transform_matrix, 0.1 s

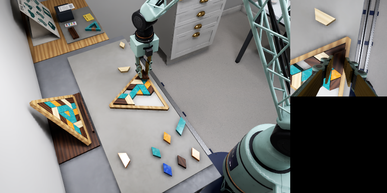R 713 -254 89, 3 2 -100, -71 -70 -4, 32. Base. Camera 458 471 926, 19 -55 -81, -95 -31 -1
matrix: 0.700 -0.714 0.028 0.713 -0.714 -0.700 0.022 -0.254 0.004 -0.036 -0.999 0.089; gripper: 0.032
base: 0.000 0.000 0.000

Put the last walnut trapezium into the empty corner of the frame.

matrix: 0.700 -0.714 0.029 0.714 -0.714 -0.699 0.023 -0.254 0.004 -0.037 -0.999 0.089; gripper: 0.023
base: -0.039 0.042 -0.001
